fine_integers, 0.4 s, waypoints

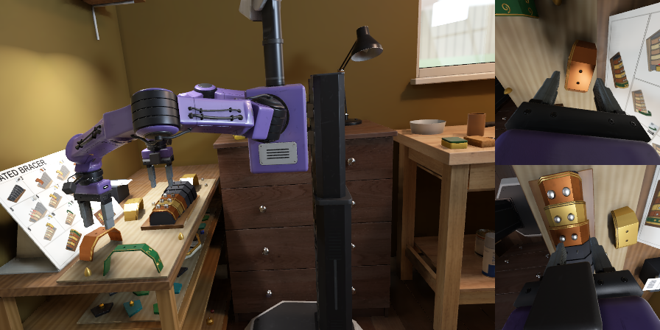R 459 41 128, 0 0 -100, 99 12 0, 49. L 553 292 93, 0 0 -100, 98 -22 0, 64. Base. Camera -12 1118 444, 15 -96 -24, -99 -13 -8
45875,4086,12843,-20853,-23489,-19,4855,55265,29182,9256,-24489,-19651,-49,6448,0,0,0

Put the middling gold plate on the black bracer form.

57394,2571,10332,-19486,-24646,-11,6455,55311,29176,9229,-24485,-19648,-37,6448,1,0,0
